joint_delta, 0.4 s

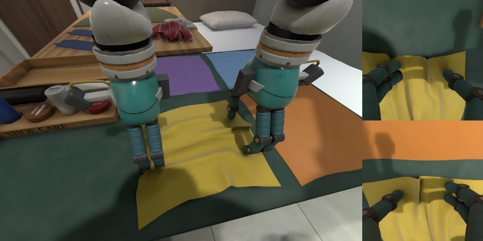R joints 77 60 -91 123 72 -69 -97, 335 -177 817, 0 0 -100, -100 0 0, 70, tips 0 -43 145, 12 45 146, -12 44 146. L joints 93 30 -99 106 -98 65 96, 344 10 818, 0 1 -100, 100 0 0, 70, tips 0 43 146, 12 -44 147, -12 -43 146. Torso joints 487. Base. Head -12 48. Camera 185 -16 1042, 65 -14 -74, -21 -98 0

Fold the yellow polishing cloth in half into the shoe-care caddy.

R498500499499495502501470t500518500i500497500m500481500 L498497497500492498506466t500481500i500517500m500518500 B500500500
